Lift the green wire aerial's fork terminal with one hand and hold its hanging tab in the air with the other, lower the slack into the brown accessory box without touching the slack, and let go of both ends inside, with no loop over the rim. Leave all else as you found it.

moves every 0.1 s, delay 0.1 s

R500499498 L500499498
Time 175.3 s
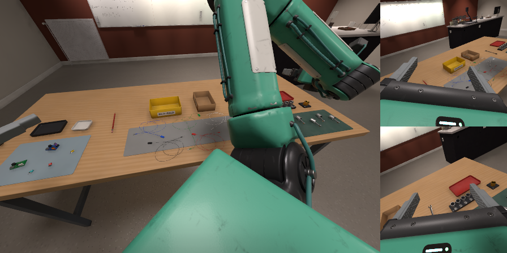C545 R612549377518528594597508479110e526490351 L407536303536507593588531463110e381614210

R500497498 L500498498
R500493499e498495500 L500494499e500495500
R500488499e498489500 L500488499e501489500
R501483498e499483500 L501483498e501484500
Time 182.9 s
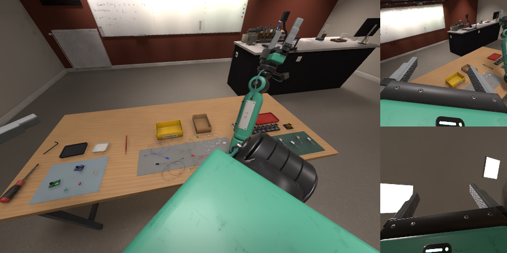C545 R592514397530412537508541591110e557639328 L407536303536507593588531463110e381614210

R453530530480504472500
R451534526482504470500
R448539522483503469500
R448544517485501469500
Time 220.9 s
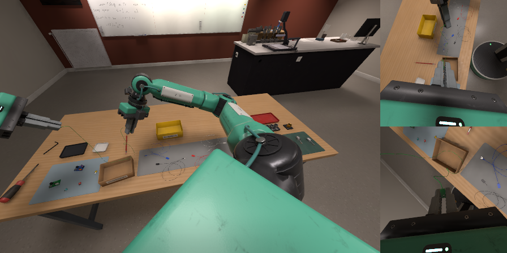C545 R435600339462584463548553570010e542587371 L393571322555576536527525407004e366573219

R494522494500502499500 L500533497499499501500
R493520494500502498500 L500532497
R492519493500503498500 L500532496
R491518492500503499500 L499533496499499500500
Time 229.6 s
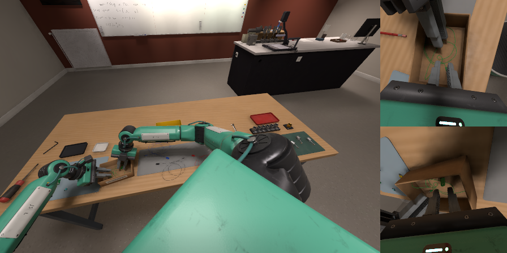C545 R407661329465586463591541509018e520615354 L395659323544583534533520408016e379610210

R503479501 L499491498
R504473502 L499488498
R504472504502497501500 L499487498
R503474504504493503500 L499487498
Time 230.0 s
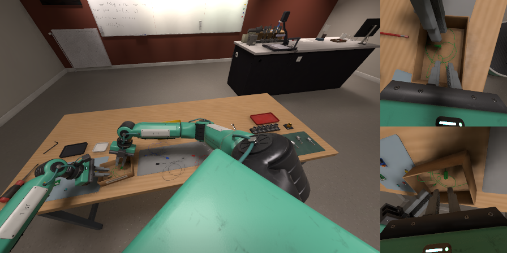C545 R407654330465586463591541509018e520612356 L395656322544583534533520408016e378609210

R501484504506489505500 L499487498
R499493504508487506503 L499487497
R499498503509486506500 L499487497
R499498503509486506500 L498487497500499499500
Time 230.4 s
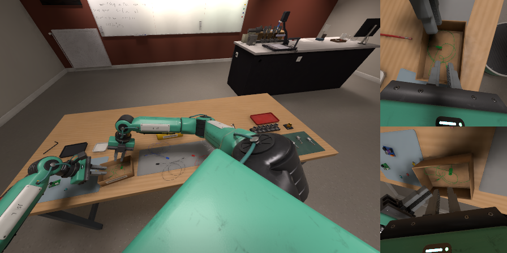C545 R408645332465587465586545523018e520608359 L394651322544583534533520408016e376607209

R499498503508486506500 L497488497
R499498503508486506500 L496488496499498499503
R499498502509487506500 L496488495499497499500
R500498502509487506500 L495488495500497499505
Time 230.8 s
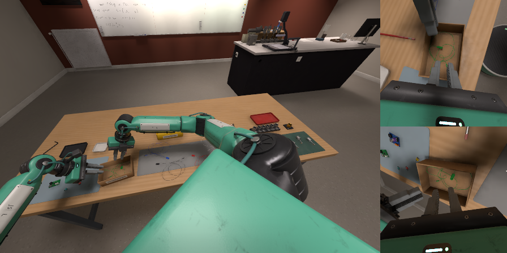C545 R407645334464588468574548547021e520606360 L393646321544583535535520408016e374605208

R500498502509486506503 L492489493499496498500
R499497503509486506500 L490489492498494498504
R499497503508486506500 L490489491499494498500
R499498502508486506500 L490489491499494498503
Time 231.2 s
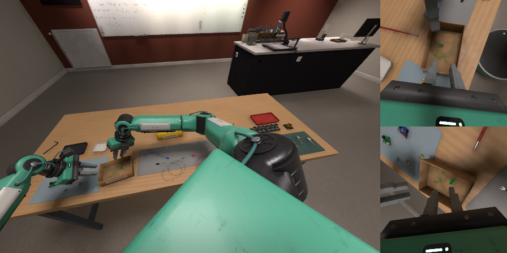C545 R407644335461588473555546570024e521605361 L389640318544582536542517411026e372603205

R499498502509486507500 L490490491498494497500
R499498503509486507500 L491490492498494497504
R500498503509486506500 L490491492498494498500e499500494
R499497502508487506503 L490491492499494498503
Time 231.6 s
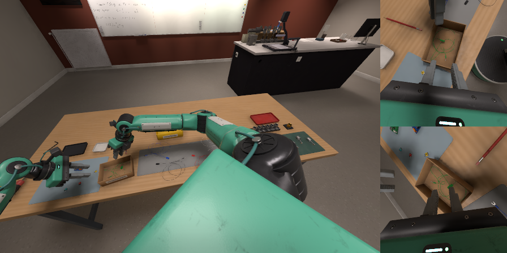C545 R406644337458587476534540585024e522604362 L384636314544581538551513415033e371601201

R499497502508487506500 L491491492499494498500
R499498502509486506500 L490490491498494498504
R499498503509486506500 L489489491498493497500
R499498503508486506500 L490490492499493497503
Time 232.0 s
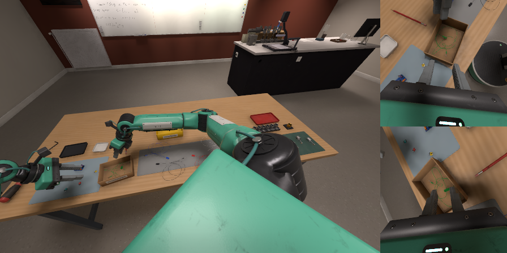C545 R405643338454586478511530595027e523602363 L379632311542581540559509420040e370600197

R499497503508486506500 L491491492499494498500
R499497503509486507500 L491491491498494498504
R499497502509486507503 L490490491498494498500
R500497502508487506500 L490490492499494498500
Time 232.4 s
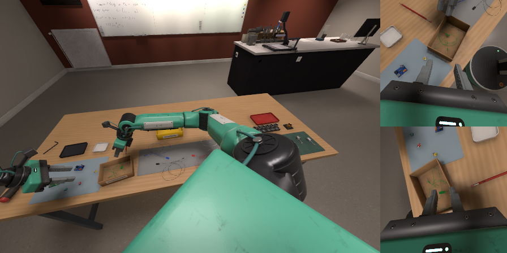C545 R404643340451584479487517598027e524601364 L375628307541580543567505426047e368599193

R500497502508488505500 L491491492499494498500
R499498502507489505500 L492492493499495498504
R499498501505491504500 L494493495499497498500
R500498501503495503500 L497496496499498499500
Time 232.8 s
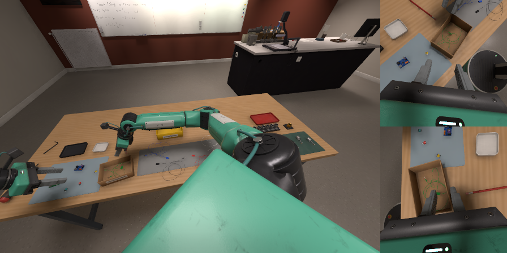C545 R404642341448583479468504595030e526600364 L370625304540580545574501432051e367597189

R501499500501498501500 L499498498
hold
hold
hold
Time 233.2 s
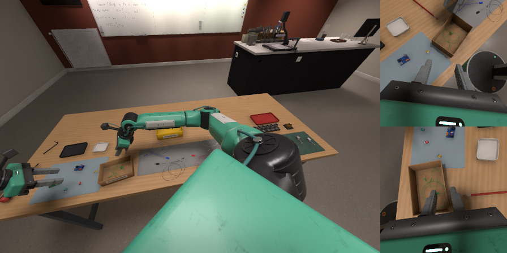C545 R404642341447582478463501593030e526600365 L369624303540580545575500434051e367597188

R497503498501500500497
R493509497501500500496
R487516495
R483521493500499501496
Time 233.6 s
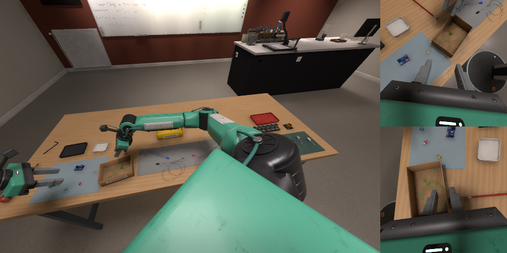C545 R402644341447582479463500593026e524601364 L369624303540580545575500434051e367597189

R485522493
R490522495501500500497
R495520497
R499518499
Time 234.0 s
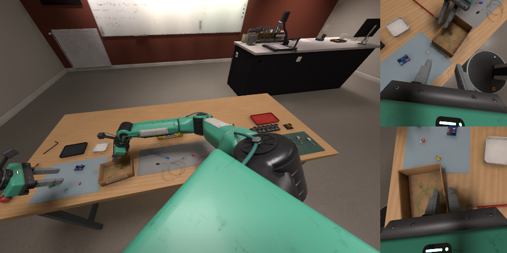C545 R395655338447582479462500593019e518605360 L369624303540580545575500434051e367597189

R501512500
R501507499
R501503499
hold
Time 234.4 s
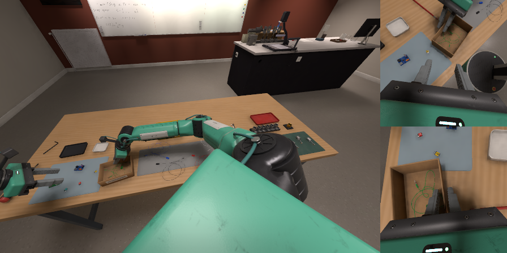C545 R395660338447582479462499593019e517608358 L369624303540580545575500434051e367597188

hold
R501499499500500500492
hold
R501499500500500500494
R501499500500500500496
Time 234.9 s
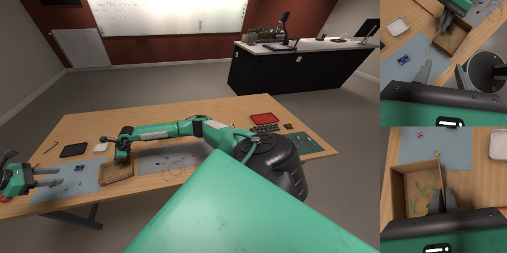C545 R395660338447582479462499593010e517608358 L369624303540580545575500434051e367597189

R501499500500500500497
R501499499500500500497
hold
hold
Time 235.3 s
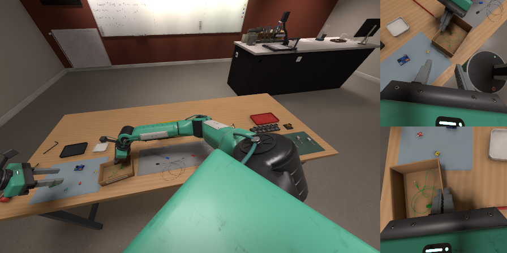C545 R395660338447582479462500593002e517608358 L369624303540580545575500434051e367597189

hold
hold
R501494499
R501488499
R501478500
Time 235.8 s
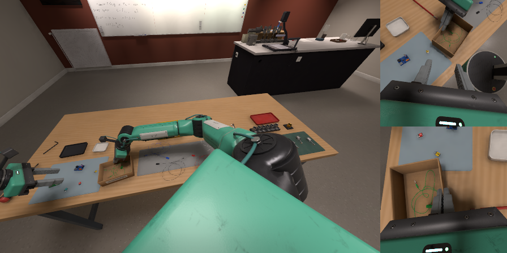C545 R395659338447582479462500593002e517608358 L369624303540580545575500434051e367597189

R502469501
R508466504500503500500
R517468509500506500500
R528475517500510501500
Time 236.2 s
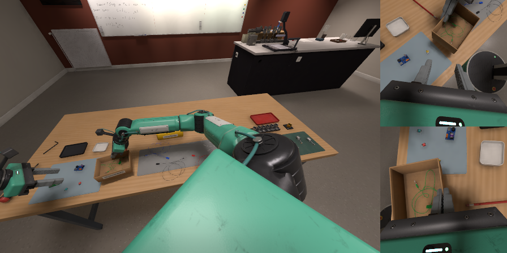C545 R397646340446582481465499594002e519603361 L369624303540580545575500434051e367597189

R537482523499513501500
R543488526499515500500
R545491528500516500500
R545491528500517500500e544487505
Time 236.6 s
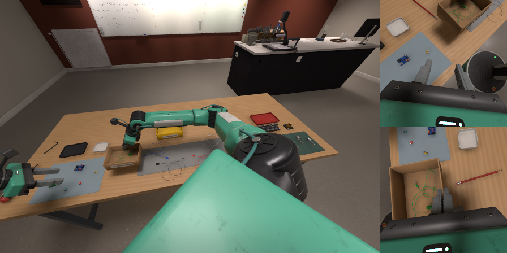C545 R414639350443582492486500599002e535599366 L369624303540580545575500434051e367597188

R545491528500517500500
R545492528500516500500
R546494527500516500500
R546494528500516500500
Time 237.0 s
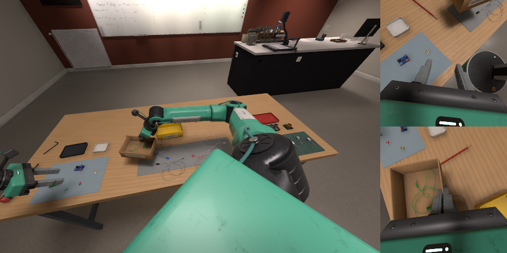C545 R433636363443582507511500599002e556593367 L369624303540580545575500434051e367597189

R546495528500516500500
R546496527500516500500
R546497527500516500500
R546497528500517500500
